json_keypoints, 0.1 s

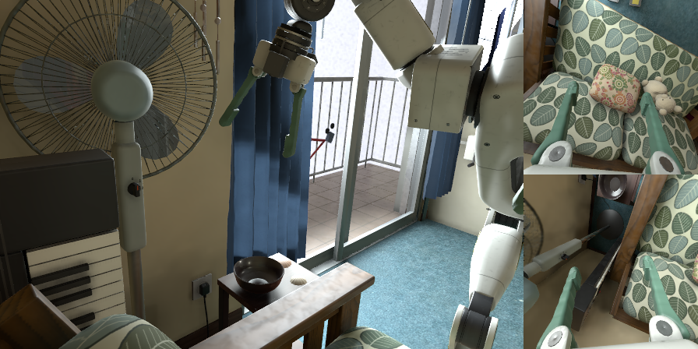R 555 -529 947, 13 -28 -95, -17 94 -30, 124. L 590 -42 932, 0 0 -100, 0 100 0, 124. Camera 1110 -144 1089, -79 -53 -31, -57 82 4
{"right": {"points": [539.0, -494.8, 1060.6, 567.0, -596.3, 968.5, 543.1, -461.2, 924.8]}, "left": {"points": [589.8, -41.5, 1052.3, 590.0, 30.3, 932.1, 590.1, -113.7, 932.4]}}

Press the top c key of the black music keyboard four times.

{"right": {"points": [567.8, -480.0, 1022.0, 609.0, -589.0, 944.6, 577.9, -462.3, 883.5]}, "left": {"points": [590.1, -41.3, 1052.1, 590.2, 30.5, 932.0, 590.3, -113.5, 932.3]}}
